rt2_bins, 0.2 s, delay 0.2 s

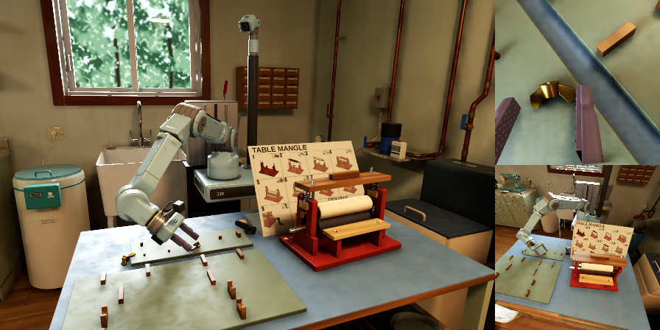R 631 -259 30, 36 71 -61, 89 -46 0, 57. Base. Camera 1434 -376 454, -91 33 -23, 34 94 1

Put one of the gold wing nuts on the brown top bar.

0 128 129 128 128 128 128 52 128 128 128
